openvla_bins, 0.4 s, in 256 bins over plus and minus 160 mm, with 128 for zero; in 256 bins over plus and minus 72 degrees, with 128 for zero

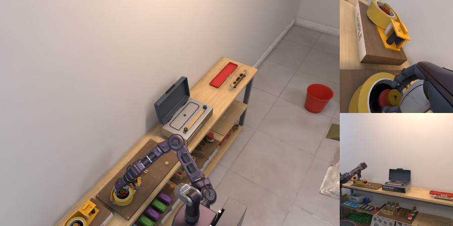R -269 450 1703, 4 69 72, -99 13 -7, 34, tips 13 16 104, 20 62 105, 5 63 106, -8 34 54, -18 33 49. Base. Camera 2390, -3 -70 -72

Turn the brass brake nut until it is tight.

128 128 128 126 83 82 108 128 128 128 128 128 128 128 128 128 128 128 128 127 128 129 128 128 128
